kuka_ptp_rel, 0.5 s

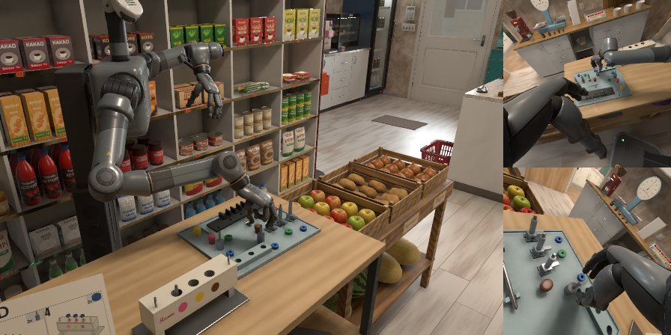R joints -15 48 -5 118 16 -66 51, 475 -426 952, 0 -1 -100, 90 -44 0, 39, tips 17 19 123, 26 75 124, 6 74 125, -13 40 66. L joints 78 64 -58 127 -82 65 -135, 321 -35 1220, -36 -12 -92, -69 69 19, 96, tips 17 13 122, 29 -106 123, 6 -107 125, -18 -107 121. Torso joints 782. Base. Camera 259 -1512 1616, 16 90 -40, 99 -17 0

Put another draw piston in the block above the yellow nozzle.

R: PTP_REL {A1 0.73, A2 -0.80, A3 -1.62, A4 -1.59, A5 -1.42, A6 1.41, A7 -0.02}
L: PTP_REL {A1 -0.07, A2 0.06, A3 0.02, A4 -0.03, A5 0.04, A6 -0.02, A7 -0.12}
